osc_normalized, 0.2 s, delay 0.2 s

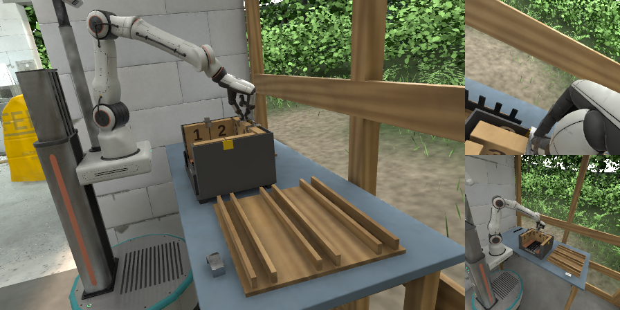R 604 -177 239, 6 15 -99, 99 -14 4, 0, tips 22 57 176, 24 75 178, 9 64 89, -14 61 80, -31 59 72. Base. Camera 270 -1323 475, 21 92 -32, 96 -26 -11

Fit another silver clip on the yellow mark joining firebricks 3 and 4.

[0.000, 0.000, 0.000, 0.000, 0.000, 0.000, 0.99, 0.000, 0.000, 0.000, 0.000, 0.005, 0.006, 0.000, 0.000, 0.000, 0.000, 0.000, 0.000, 0.000, 0.000, 0.000, 0.000, 0.000, 0.000]
